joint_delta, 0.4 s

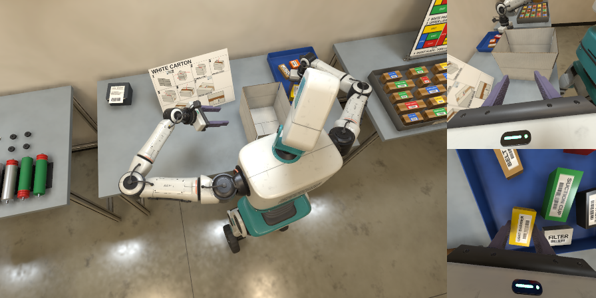R joints 75 56 -85 74 -96 81 48, 520 -417 29, 0 0 -100, -50 -87 0, 54. L joints 95 70 -92 119 -47 51 -51, 401 102 257, 5 -82 -58, -100 -6 0, 70. Torso joints 400. Base. Camera -183 350 1264, 39 -17 -91, -39 -92 1

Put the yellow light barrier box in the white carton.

R519510507516504526500490 L500501500501500500500500 B500500500
